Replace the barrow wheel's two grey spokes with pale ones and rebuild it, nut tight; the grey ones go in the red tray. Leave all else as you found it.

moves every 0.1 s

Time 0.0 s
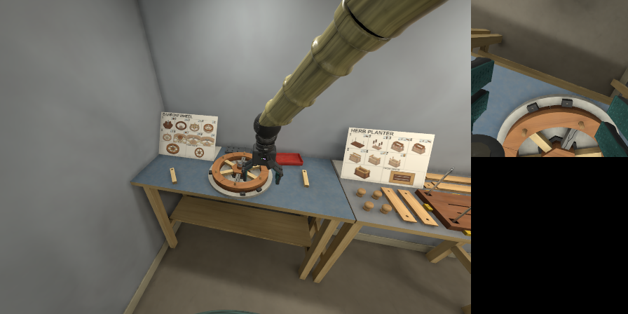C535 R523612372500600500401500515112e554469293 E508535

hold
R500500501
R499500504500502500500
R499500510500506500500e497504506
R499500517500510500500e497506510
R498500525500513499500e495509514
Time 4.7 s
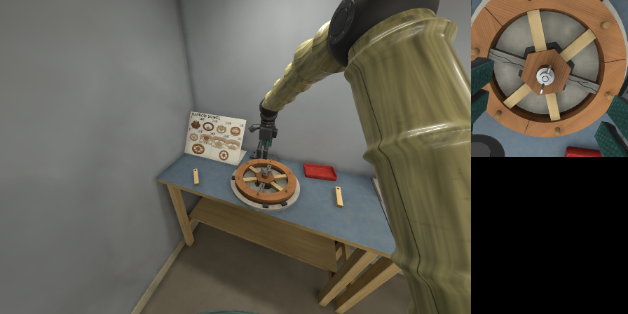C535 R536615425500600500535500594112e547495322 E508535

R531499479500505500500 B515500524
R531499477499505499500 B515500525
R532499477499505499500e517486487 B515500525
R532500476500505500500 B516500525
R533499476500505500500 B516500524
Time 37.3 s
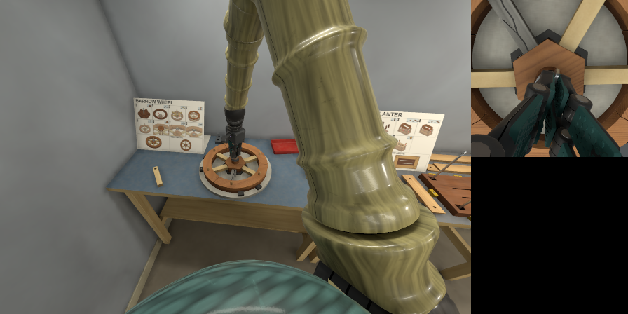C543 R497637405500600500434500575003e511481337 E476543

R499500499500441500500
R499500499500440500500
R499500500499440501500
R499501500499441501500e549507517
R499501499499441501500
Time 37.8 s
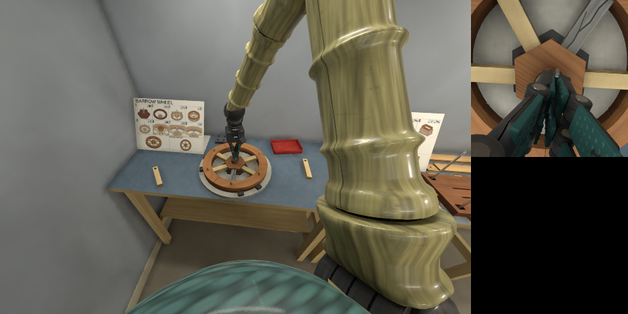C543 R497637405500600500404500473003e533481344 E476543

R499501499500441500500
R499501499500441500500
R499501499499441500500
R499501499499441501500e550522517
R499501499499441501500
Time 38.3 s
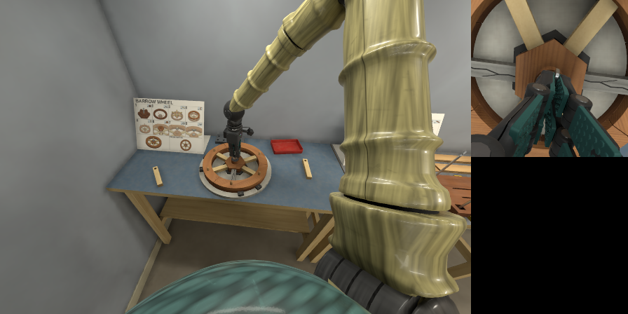C543 R497636405501600501482501402003e557489352 E476543

R499501499499441501500
R499501499499441501500
R498501499500442501500e537527512
R498501499500443501500
R499501499499444501500
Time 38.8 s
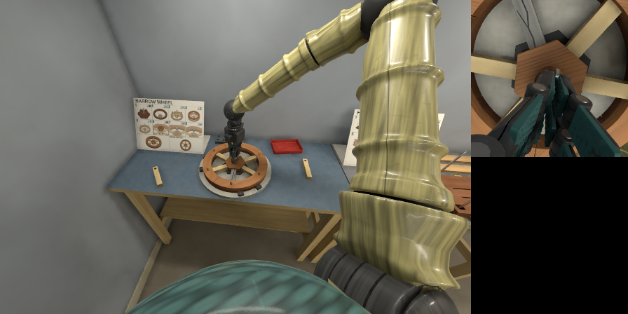C543 R497636405500600501580500440003e577502358 E476543

R499501499499444500500e527526509
R498501499500445500500
R498501499500446501500
R498501499500446501500e519522506
R498501499500446501500
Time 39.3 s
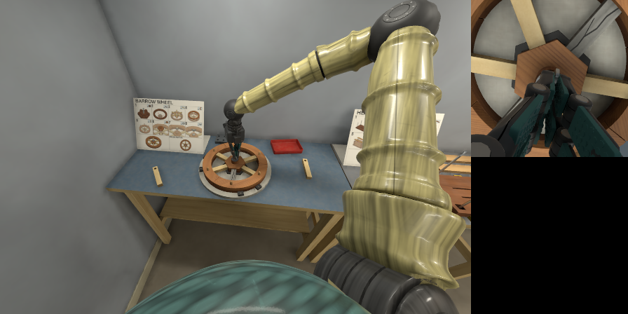C543 R497636405500600500592499538003e588514362 E476543

R499501499500462501500
R498501499500484501500
R498501499
hold
R499500500500500500500
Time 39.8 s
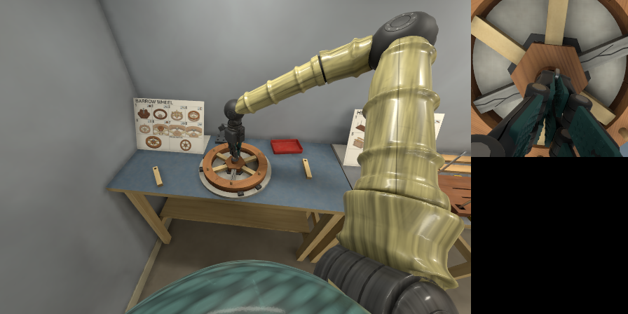C543 R497636405500600500574500567003e591517363 E476543

hold
hold
R499500499
hold
R500500500500500500500
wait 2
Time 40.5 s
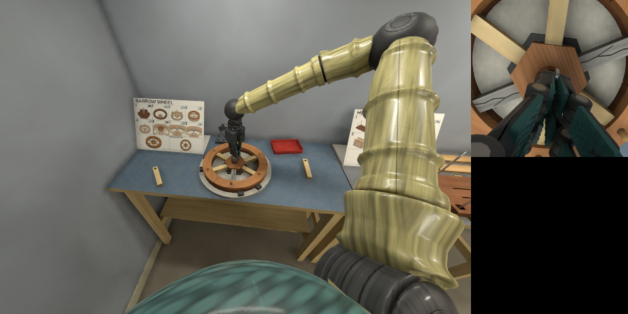C543 R497636405500600500573500568003e592517363 E476543

R499500499
R499500499500501500528
hold
hold
hold
R499500499500508500534e493489497
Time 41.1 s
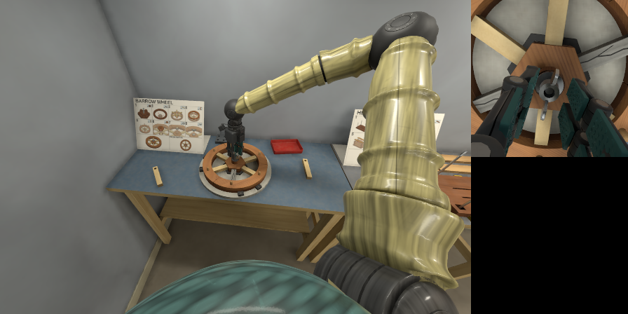C543 R497636405500600500573500568034e591517362 E476543

R499501499500526500500e480476494
R498500499500541500500
R498499498501549500500
R500499499501553500500
R500500500500556500500
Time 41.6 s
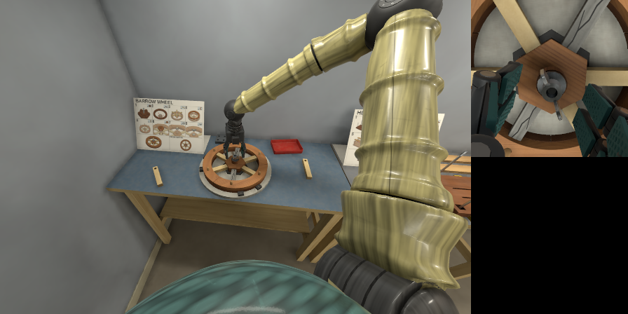C543 R497637405500600501600500500068e580504359 E476543

R499500500500556500500e473478492
R500499499500557500500
R501499499500558500500
R500499500500559500500
R499499500500559499500
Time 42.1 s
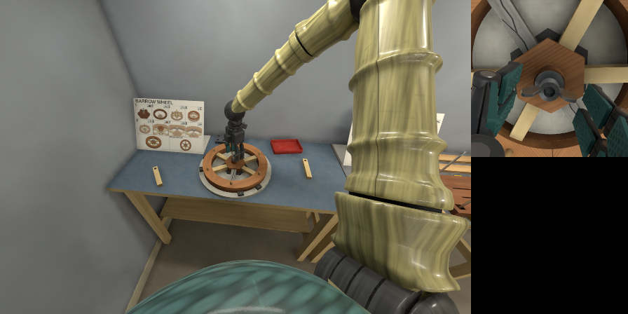C543 R497637405499600501546501411068e562492353 E476543

R499499500499559499500
R500500499500559500500
R501499500500559500500
R500499500500559500500
R499499500500545500460e469492490
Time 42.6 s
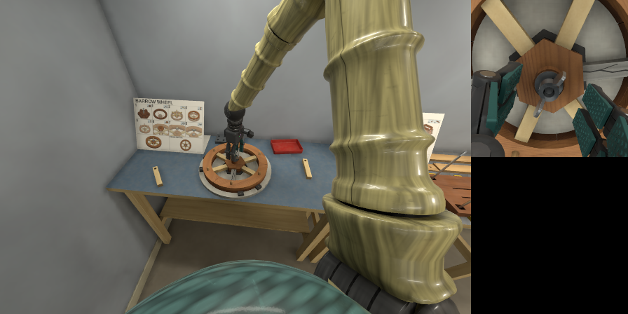C543 R497636405500600500440500420068e539482346 E476543

R500500500500522500460
R501500500500505500460
R501500500500500500460
hold
hold
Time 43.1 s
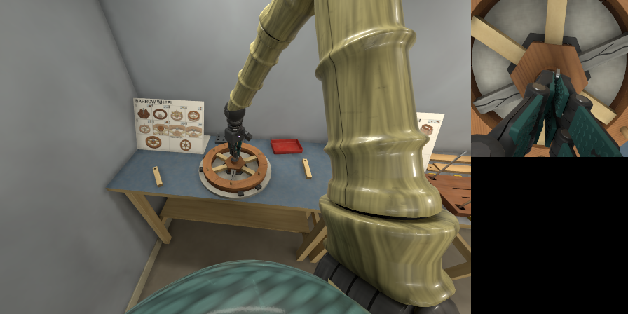C543 R497637405499600500425500433003e535482345 E476543

hold
hold
R500500499500489500500
R499500499500470500500
R499500499500457500500
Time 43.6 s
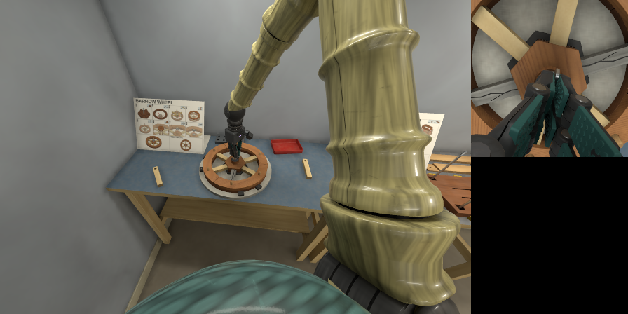C543 R497637405500600500441500419003e539482346 E476543

R500500499500454500500
R500500499500453500500
R499500499500453500500e539516513
R499500500499453500500
R499500500499454500500
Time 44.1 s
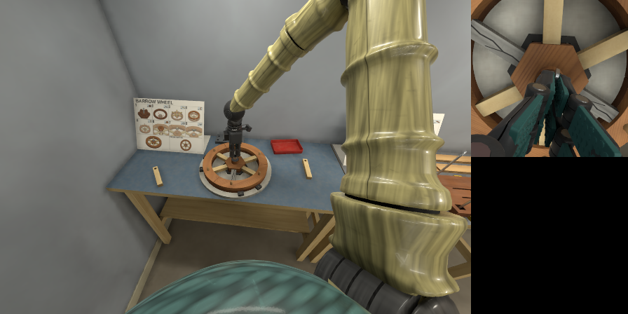C543 R497636405500600500525500403003e558489352 E476543

R499500500500465501500
R499500499500483501500
R499500499500495500500
hold
hold
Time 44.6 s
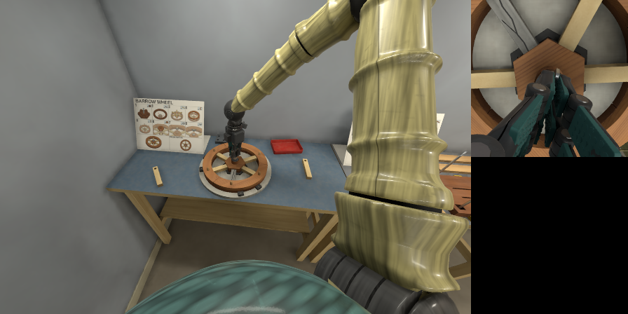C543 R497636405500600500555500416003e565493354 E476543

R499499500
R499496500
R499494500
R499493499
hold
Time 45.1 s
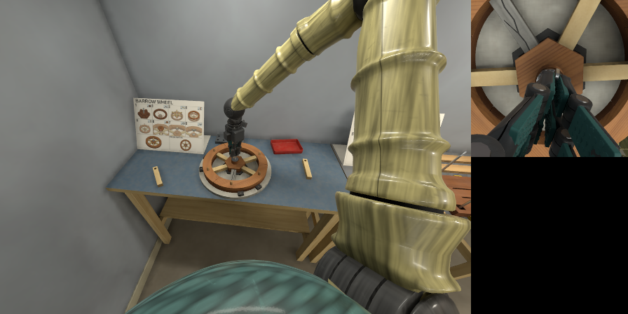C543 R497634405500600500555500416003e565492353 E476543

hold
R500500500
hold
R500498500
R500490499
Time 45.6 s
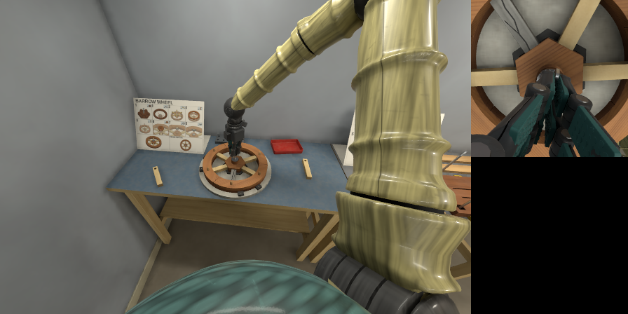C543 R497634405500600500555500416003e565492353 E476543

R498480499500501500500
R485476494500506500500
R469477488500511500500
R453486482500514499500
R443494478500516499500
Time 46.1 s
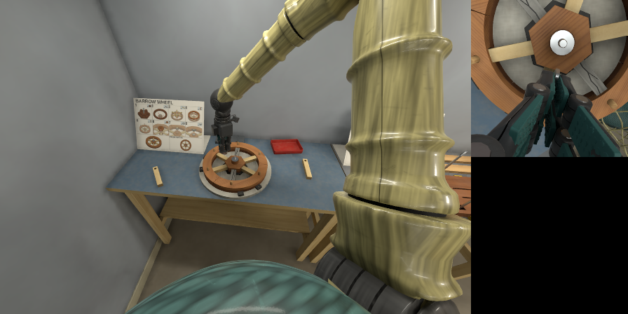C543 R481624399500600500539500408003e556485348 E476543

R439501476500517500500e443493494
R440504477500518501500
R440507477500518501500
R441510477500517501500
R442518477500517501500
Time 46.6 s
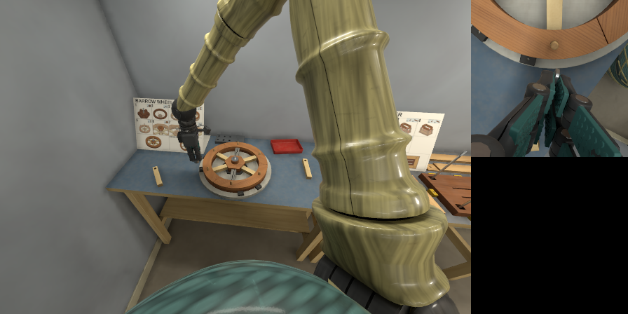C543 R449628387500600500507500400003e523483344 E476543

R447527479500516501500
R460540485500513501500
R476550491500510501500
R489548496500507501500
R498539499
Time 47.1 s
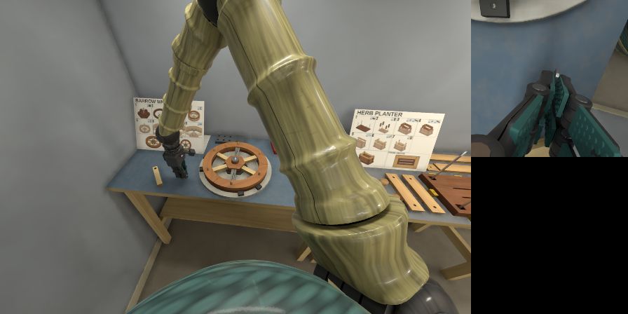C543 R433650380500600499487499401003e496494344 E476543

R501527500
R501517501
R501509500
hold
hold
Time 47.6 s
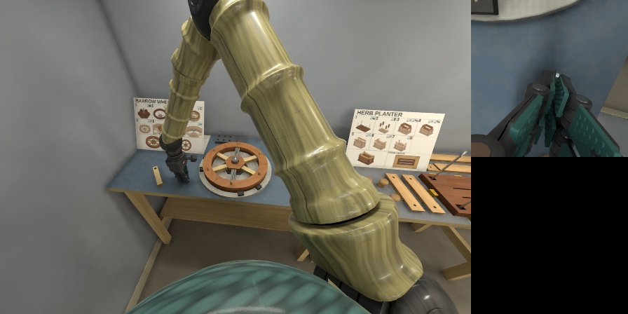C543 R433657381500600500487500401003e492500347 E476543

R500500500
hold
hold
R500500500501500500524
hold
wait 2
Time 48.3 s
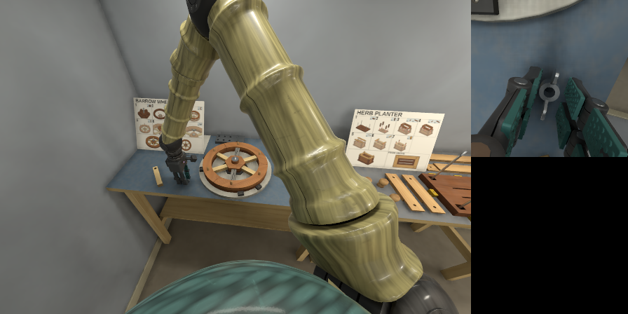C543 R433657381500600501488501401030e492499346 E476543

hold
hold
hold
hold
R500486500
R502470501
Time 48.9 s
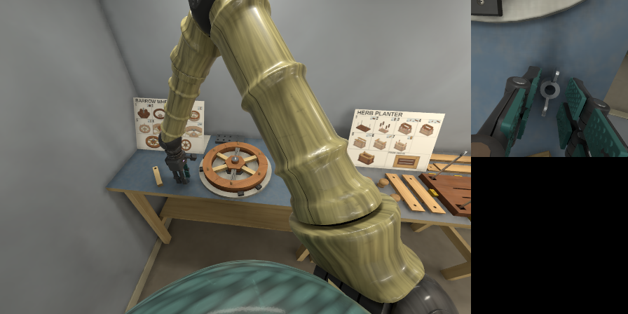C543 R434653381500600501487501401030e493498345 E476543

R510456503
R519451506499500500526e538471493
R532455512e547474497
R544464517e550478499
R551475520e550484501
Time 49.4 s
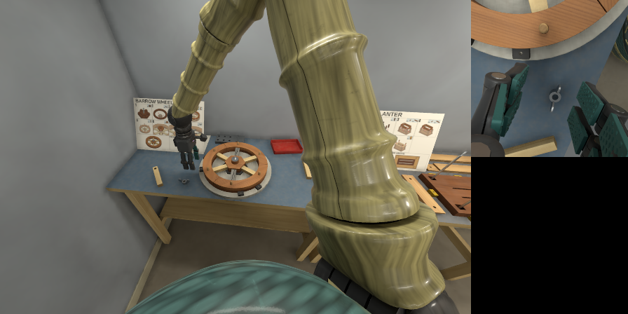C543 R449631387499600500488500401056e513484342 E476543

R553481521e548489502
R556488521e547492503
R556491522e545495504
R557495522500500499500e544498504
R557498522
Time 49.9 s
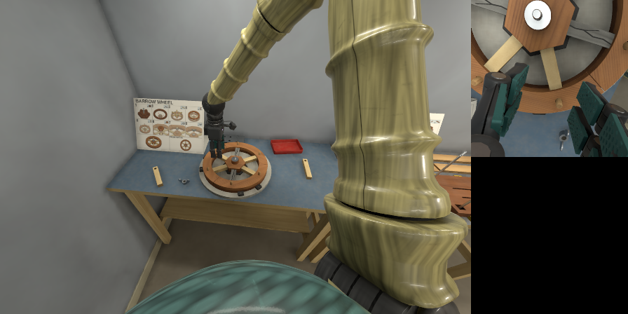C543 R480625399499600500488500401056e539480343 E476543

R553504520
R546511517
R529518511
R512520505
R502514501
